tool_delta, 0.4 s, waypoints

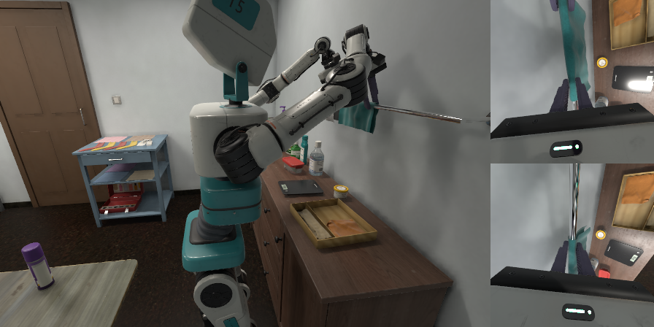R 478 100 905, 48 83 30, -87 50 1, 20. L 457 99 1069, 51 86 -2, -85 50 -15, 18. Base. Camera 588, -1 35 94, 100 2 0

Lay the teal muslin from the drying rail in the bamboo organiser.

R501500493501500502480 L501499492501500498482 B500500500
